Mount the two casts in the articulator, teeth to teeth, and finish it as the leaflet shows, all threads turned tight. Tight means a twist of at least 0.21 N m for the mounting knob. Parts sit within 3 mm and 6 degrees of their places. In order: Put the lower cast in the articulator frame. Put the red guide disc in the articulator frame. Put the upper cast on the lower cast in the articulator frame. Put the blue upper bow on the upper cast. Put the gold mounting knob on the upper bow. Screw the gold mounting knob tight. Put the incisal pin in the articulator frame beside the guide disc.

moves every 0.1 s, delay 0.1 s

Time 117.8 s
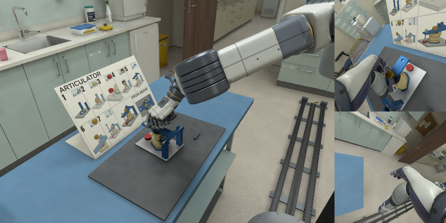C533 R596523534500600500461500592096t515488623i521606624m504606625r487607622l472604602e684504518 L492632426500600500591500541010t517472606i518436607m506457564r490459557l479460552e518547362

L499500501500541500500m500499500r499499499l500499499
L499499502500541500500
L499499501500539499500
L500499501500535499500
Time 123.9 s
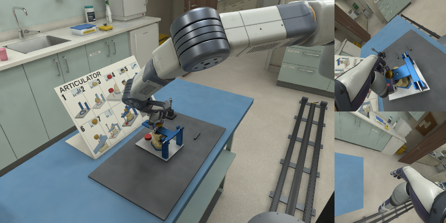C533 R596523534500600500461500592096t515488623i521606624m504606625r487607622l472604602e684504518 L491632427500600500452500412014t519473607i517433608m506455563r490457556l478458550e516531361

Lt498505500m500500506r500502506
Lt499502499i500497499m500500506r500501504l501502506
Lm500500506r500501503l500501503
L500493500i500501500m500501505r500502504
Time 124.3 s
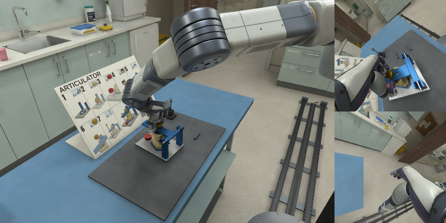C533 R596523534500600500461500592096t515488623i521606624m504606625r487607622l472604602e684504518 L491632427500600500451500413023t517479607i517427607m506455569r490459561l479460555e516531361

L500485500m500501504l500500502
L501480505
L503480513r500500502
L506483526r500499501l500500502
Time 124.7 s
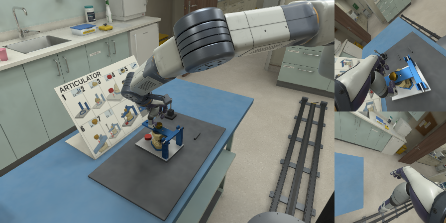C533 R596523534500600500461500592096t515488623i521606624m504606625r487607622l472604602e684504518 L491626428500600500452500413021t517479606i517428607m506457574r490461564l478460557e518530358

L508488539500501500500r500499501
L511492550r500499501
L512496556500501500500l501500501
L513499559500501500500
